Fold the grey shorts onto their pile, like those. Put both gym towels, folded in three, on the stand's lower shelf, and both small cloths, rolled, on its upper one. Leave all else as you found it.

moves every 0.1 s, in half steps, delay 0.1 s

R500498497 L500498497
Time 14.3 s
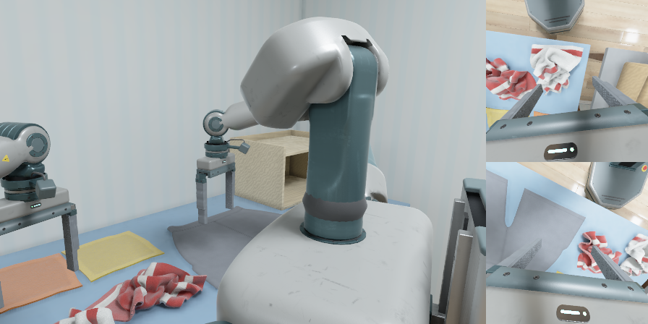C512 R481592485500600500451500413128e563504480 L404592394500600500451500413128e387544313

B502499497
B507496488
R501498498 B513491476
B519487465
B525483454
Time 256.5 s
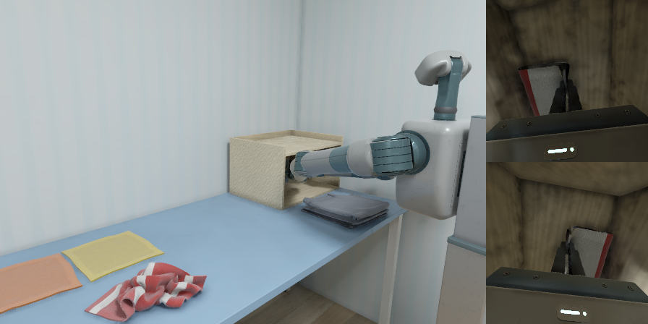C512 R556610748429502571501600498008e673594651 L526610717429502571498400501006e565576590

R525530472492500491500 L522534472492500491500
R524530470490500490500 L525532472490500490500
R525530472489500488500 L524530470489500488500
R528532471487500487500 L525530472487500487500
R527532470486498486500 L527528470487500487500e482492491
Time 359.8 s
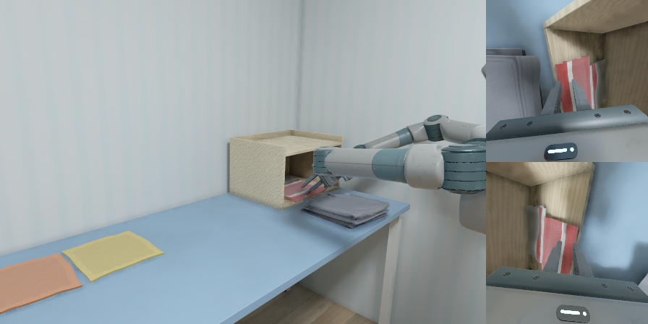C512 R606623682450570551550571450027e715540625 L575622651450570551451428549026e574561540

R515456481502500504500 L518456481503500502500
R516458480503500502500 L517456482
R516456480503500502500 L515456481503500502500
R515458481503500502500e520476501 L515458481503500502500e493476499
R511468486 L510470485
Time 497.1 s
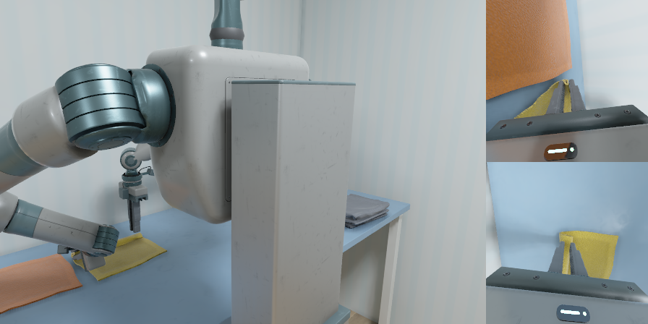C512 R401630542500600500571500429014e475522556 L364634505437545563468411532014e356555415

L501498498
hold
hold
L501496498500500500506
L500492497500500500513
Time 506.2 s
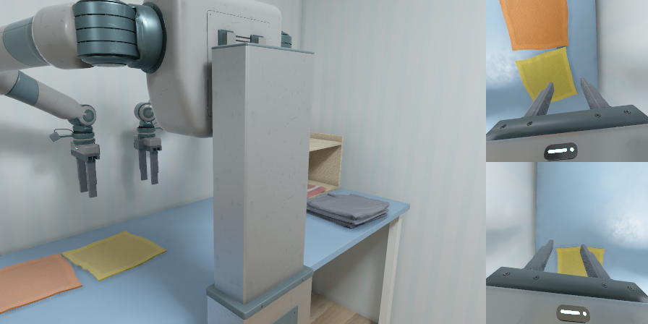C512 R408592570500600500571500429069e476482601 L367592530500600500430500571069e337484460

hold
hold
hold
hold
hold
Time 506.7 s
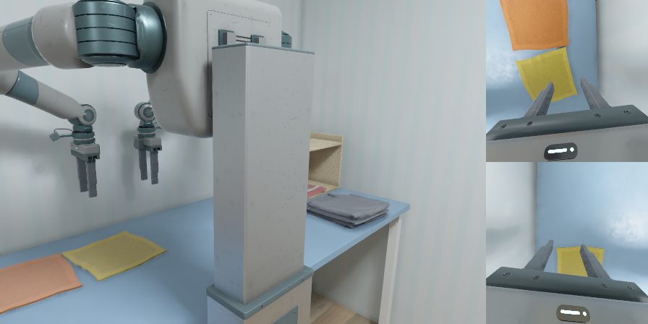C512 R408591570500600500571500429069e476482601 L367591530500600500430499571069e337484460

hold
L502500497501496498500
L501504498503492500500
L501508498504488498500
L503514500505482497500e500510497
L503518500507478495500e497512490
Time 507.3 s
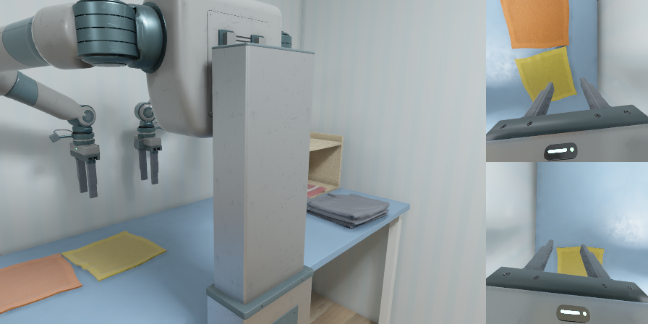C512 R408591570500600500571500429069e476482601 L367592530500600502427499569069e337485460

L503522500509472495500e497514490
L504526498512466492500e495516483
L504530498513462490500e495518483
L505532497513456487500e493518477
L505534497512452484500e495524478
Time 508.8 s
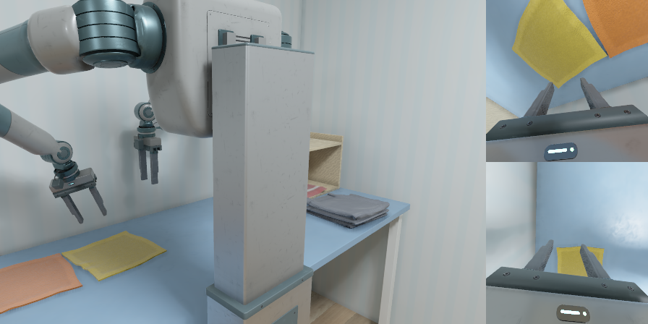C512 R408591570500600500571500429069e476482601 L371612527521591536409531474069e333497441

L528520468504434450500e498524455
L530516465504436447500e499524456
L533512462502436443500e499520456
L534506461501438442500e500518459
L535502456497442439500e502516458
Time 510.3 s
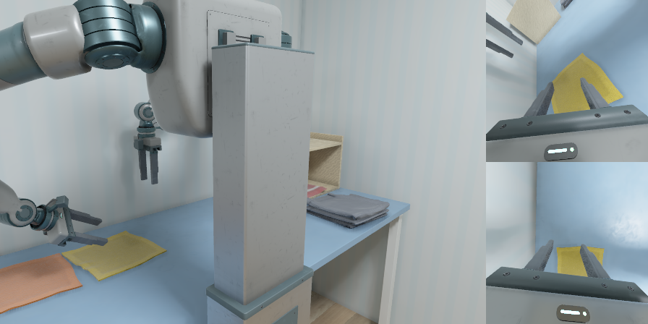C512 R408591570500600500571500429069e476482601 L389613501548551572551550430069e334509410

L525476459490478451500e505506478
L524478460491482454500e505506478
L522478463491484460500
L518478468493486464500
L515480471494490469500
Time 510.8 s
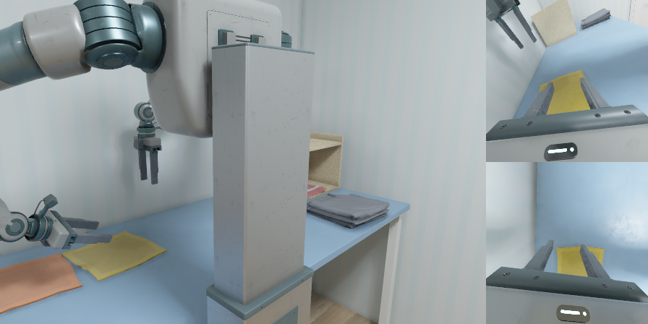C512 R408591570500600500571500429069e476482601 L394609492552538577575522438069e335510404

L513484477496492473500e503504490
L511488483496494479500
L508492486497496485500
L506492492
hold
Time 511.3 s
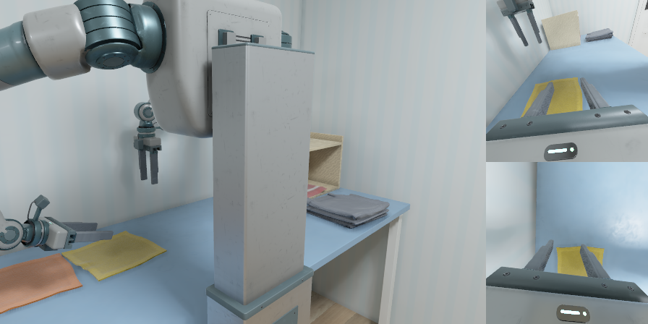C512 R408591570500600500571500429069e476482601 L396606487553531579582506442069e335511401

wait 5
L504498501
hold
hold
hold
hold
R503500500500502500500
R501502498499504502500
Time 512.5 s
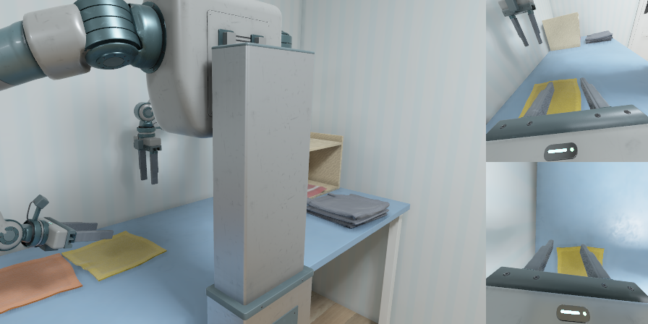C512 R408591570500600500571500429069e476482601 L396605487554531579582504442069e335510401

R501506496498508503500
R499510494496514505500e500506500
R499514492495518506500e500506500
R497518490494524508500e504512501
R494520488493528509500e504514501
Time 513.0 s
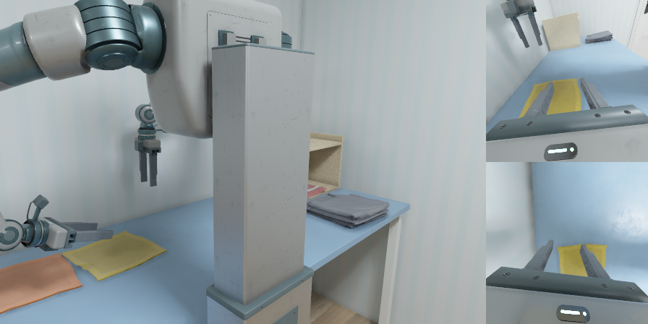C512 R408593569498600498564500423069e476483601 L396605487554531579582504442069e335511401

R494524485491534511500e509520502
R494528482488538511500e509520502
R493530479486544512500e509522502
R492532475484546513500e507524501
R493532474483550512500e507522501
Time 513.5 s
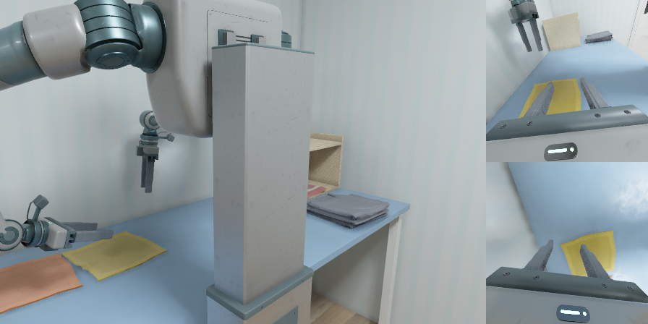C512 R406599566489599492542498409069e478486601 L396605487554531579582504442069e335510401

R492532471478554511500e512526502 L503498500
R494532469476556511500e512526502
R493534467471560510500e516530502
R496532463468562511500e514530501
R498530460465564508500e519530502
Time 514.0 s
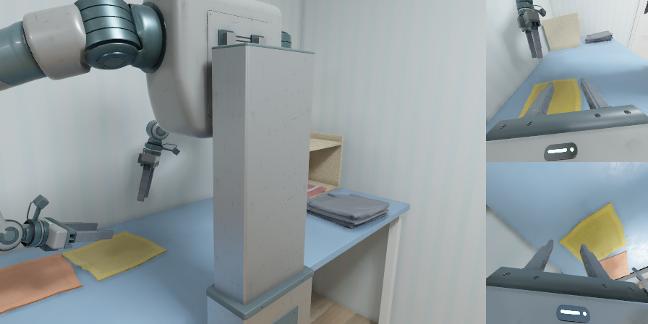C512 R403606559477596483505484401069e480490602 L396605487554531579582504442069e335511401

R500528459461564507500e519530502
R502526456458564505500e517530501
R503522454455564502500e517528501
R507518452452564500500e520530501
R512516450448562497500e520530501
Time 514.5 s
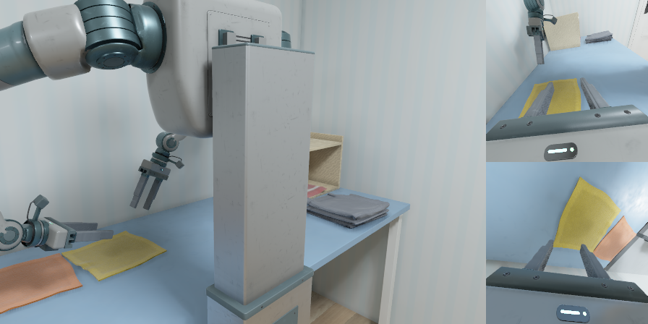C512 R403612551463588471463457418069e484496602 L396605487554531579582504442069e335510401

R514512450444560496500e518530499
R516508448444560493500e517528498
R517502450441558491500e517526498
R522500446440554488500
R526496449439552487500e512522497
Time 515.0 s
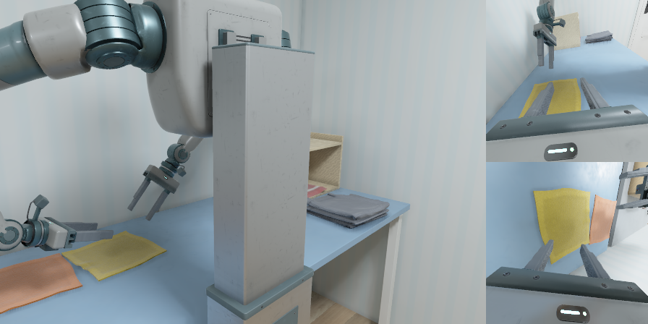C512 R405615541451575457433435463069e490503603 L396605487554531579582504442069e335510401

R526494449439548487500e510518497
R527490450438544484500e505516497
R532488451438540481500e505516497
R531484455438536481500e510516497
R532482459441534481500
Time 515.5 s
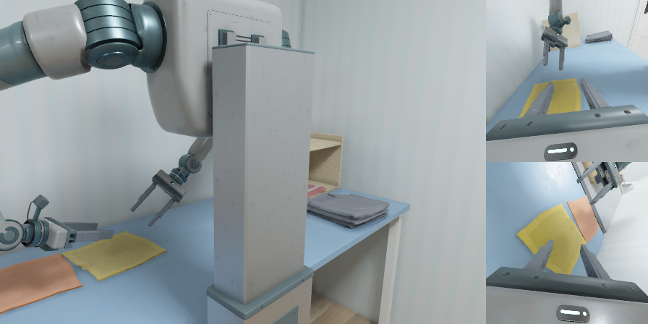C512 R410613531442560445422439517069e494509602 L396605487554531579582504442069e335510401

R531480461444530481500
R532480464447526480500e505514497
R529480467448524482500e508514496
R528482471453520483500e511518496
R527482476457518483500
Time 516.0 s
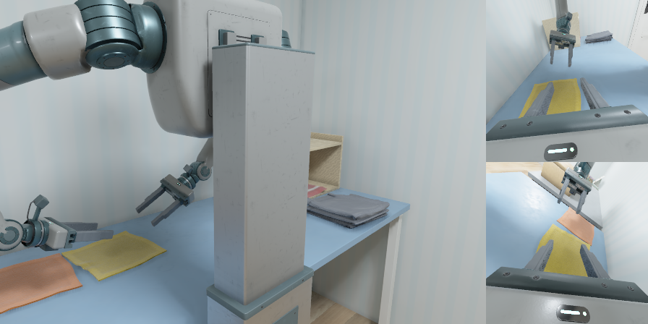C512 R416610524437546437422462550069e497512602 L396605487554531579582504442069e335510401

R525482479461514484500
R523482480464512487500
R521484483470510489500e504508498
R518488487475508490500e507510498
R515490491481506492500
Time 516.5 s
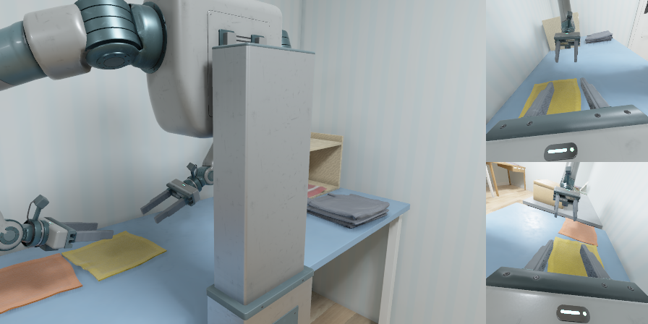C512 R421607520434534433426488566069e499514601 L396605487554531579582504442069e335511401

R511492493487504494500
hold
hold
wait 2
R503504500 L503504500
R503516500e498518499 L503516500e502518501
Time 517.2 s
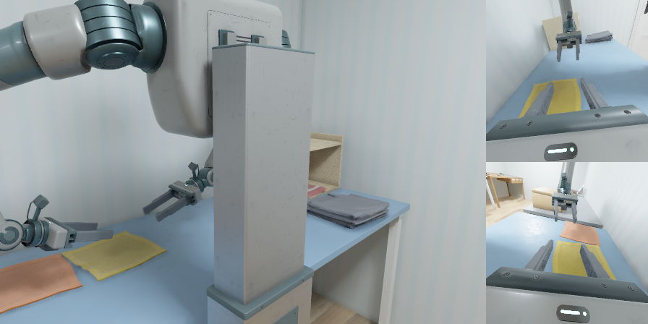C512 R422605519434531432427496569069e500515601 L396605487554531579582504442069e335511401

R503532500e497534498 L503532500e502536501
R504550498e495550496 L503550500e502550504
R501554498e493554497 L501554498500498500500e501554506
R501556498e494556498 L503556500e501556506
R501552498e496556499 L503554500e499554504
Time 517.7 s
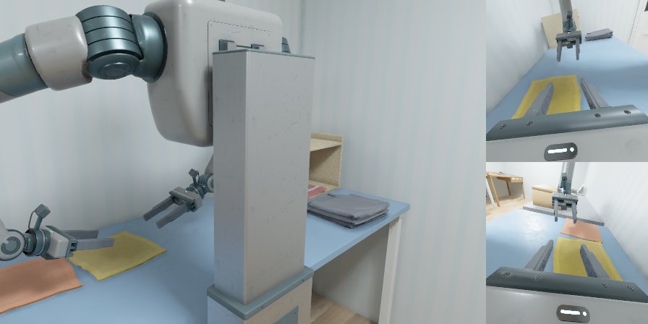C512 R422613519434531432427496569069e500522601 L397613487554531579582504442069e336518401

R503554500e497556500 L503554500e500556503
R503554500e496556499 L503554500e500556503
R503552500e497554500 L501552498e499554502
R503554500e496556499 L501554498e499554502
R503554500e497556500 L501554498e499554502
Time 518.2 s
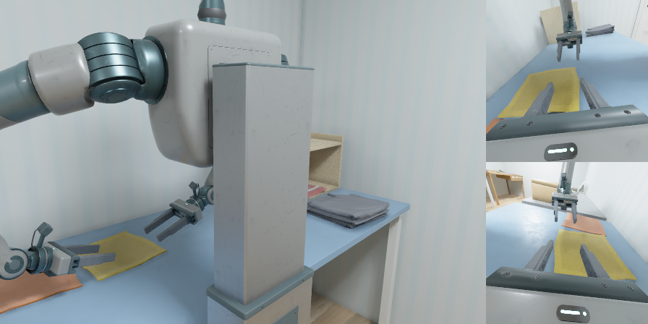C512 R422624519434531432427496569069e500534601 L397624487553531579582504443069e336529401

R502548501e499552502 L503546500e497550500
R501532498e500540503 L503532500e497538498
Le497520498
R501504498
hold
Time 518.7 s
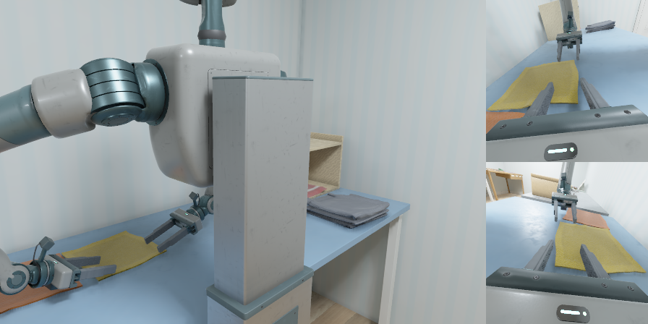C512 R422633519434531432427496569069e501543601 L397633487553531579582504443069e335538401

hold
hold
R503502500 L502504504
R503504500497500500500 L504506508
R502506501 L504508511
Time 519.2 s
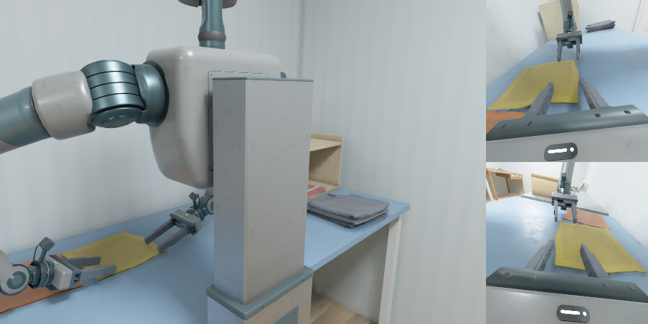C512 R422633519434531432427496569069e501543601 L397634487553531579582504443069e335539401

R500508500 L506508512
R500508500 L504508511
R500508500 L504508511
R502510501 L504508508
R502510501 L503510505500502500500
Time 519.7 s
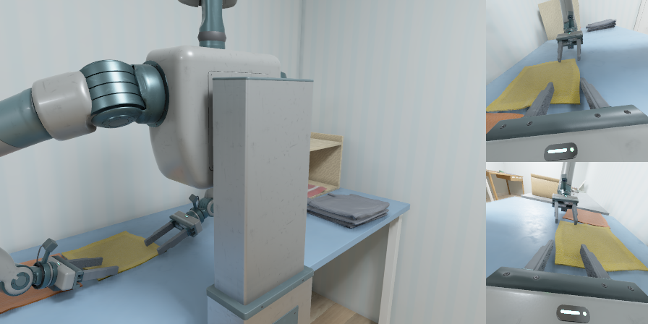C512 R422635519434530431427496569069e499545601 L397635490553531579582504443069e336541403

R503508500 L503508502
R501504498
hold
hold
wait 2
R503500500 L501500498
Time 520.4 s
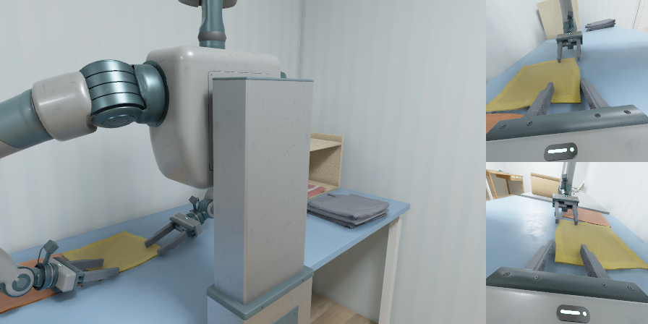C512 R422637519434530432427496569069e499546600 L397637490554531578582504442069e336542405

R503502500
R503504500 L503502500
R501506498
R501506498
R500506500
R503508500 L501500498
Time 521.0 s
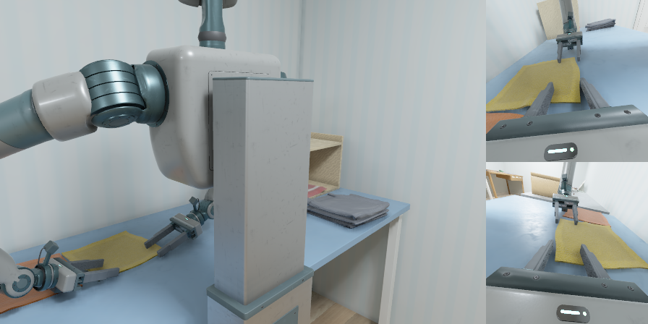C512 R422637519434530431427496569069e499546600 L397637490554531578582504442069e336542405

R503506500 L501502498
hold
hold
hold
R502506501501500498493 L500500500499500502493
hold
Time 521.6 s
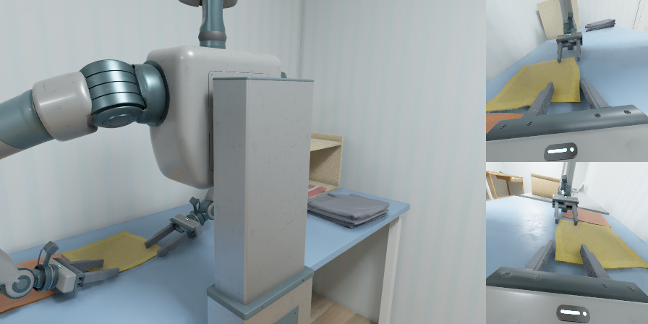C512 R422637519434529431427496569069e499547600 L397637490554530579582504442069e336542405

R502504501 L500502500
L500502500498500499504
hold
hold
L500502500499498502500
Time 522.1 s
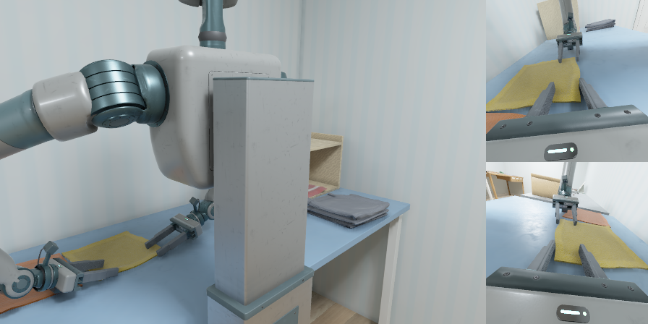C512 R422637519434529431427496568062e498547599 L397637490554530578581504442063e336542405

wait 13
R502506501
hold
R502504501
hold
hold
hold
hold
hold
hold
hold
hold
hold
R502506501
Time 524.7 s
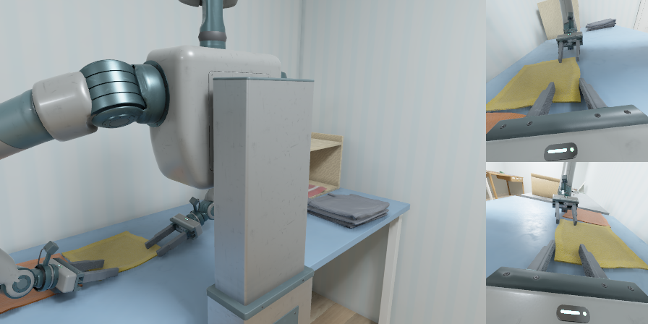C512 R422637519434529431427496568062e498547600 L397637490554530579582504443063e336543405

hold
R502504501
hold
hold
hold
hold
hold
hold
R502506501
hold
R502504501
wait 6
R502506501501500498494 L500502500499500502493
hold
R502504501 L500502500
hold
R502504501502500497493 L498502499498500499494
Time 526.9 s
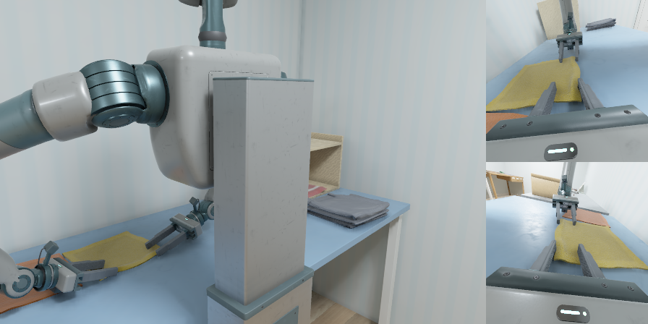C512 R422637519434529431427496568056e498547599 L397637490554531579582505442056e336542405

R502506501
R502506501 L498502499
hold
R502504501500502497494 L497502500499500502493
hold
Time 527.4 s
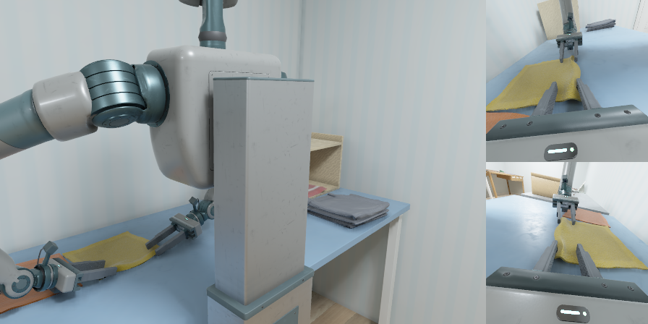C512 R421637520434530431427495568043e498547600 L397637490554530579582504442043e336542405

R503504502500500497493 L497504500499500502494
hold
R503506502 L498502499
hold
R503506502502500497494 L498502499497498500493
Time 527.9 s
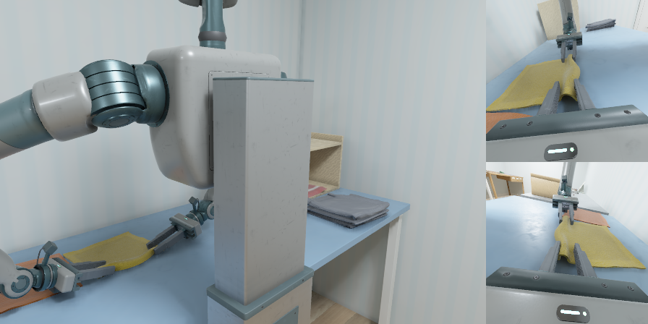C512 R421637520434529431427496568036e498546600 L397637490554530579581505442036e336542405

hold
R503504502 L500504500
hold
hold
hold
R503506502501502498492 L498502499497500500493
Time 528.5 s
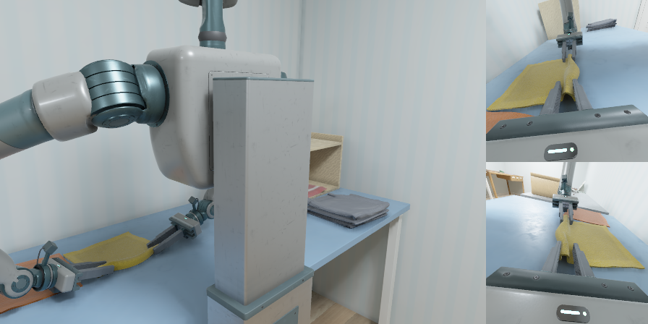C512 R421637520434530431427496568030e498546600 L396637491554530579582504443029e336542405

L497502500
R503504505500502497490 L497504500497502500492
R503504505500500497493 L496504499
hold
hold
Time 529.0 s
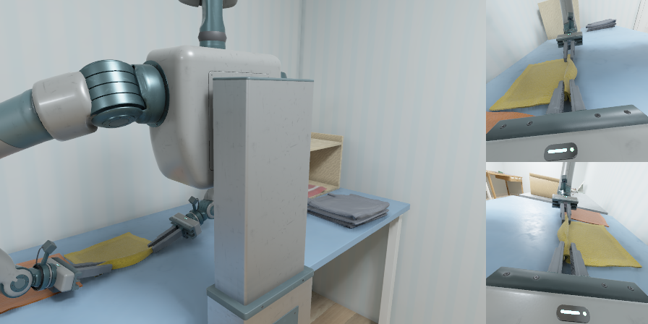C512 R421637520433529432428496569016e498546600 L396637491554530578582504442014e336542406

hold
R503504502501502498495 L498502499499500502497
R503502502501502498492 L498500499499500502494
R503502502
R503500502501500498494 L501498498
